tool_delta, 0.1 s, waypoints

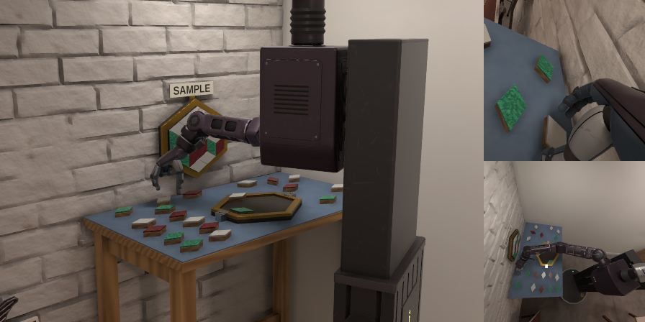R -213 432 1656, 0 100 -1, -99 0 -14, 48, tips 13 9 105, 20 70 106, 6 70 106, -8 34 55, -18 33 50. Base. Camera 494, 0 21 98, 100 0 0

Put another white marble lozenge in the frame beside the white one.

R480514522500499510499t500500500i500500500m500500500r500500499l500500499 B500500500
